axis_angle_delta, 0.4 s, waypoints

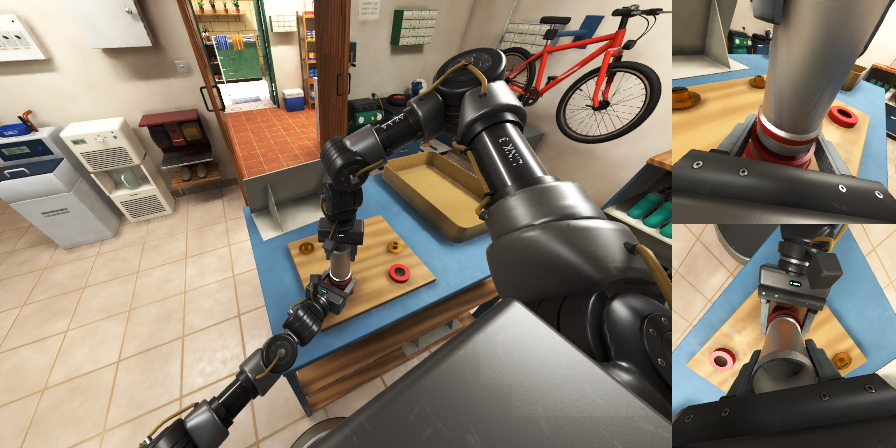R 468 -256 1002, 0 0 -100, 58 82 0, 58. L 472 -265 888, 49 -84 -25, -86 -50 0, 73. Base. Camera 122 -42 1506, 63 -36 -69, -50 -87 0

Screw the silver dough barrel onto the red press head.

right position: 0.0 0.0 -0.5; gripper: 4.8
left position: 0.0 0.0 0.0; gripper: 6.3
base: 0.0 0.0 0.0
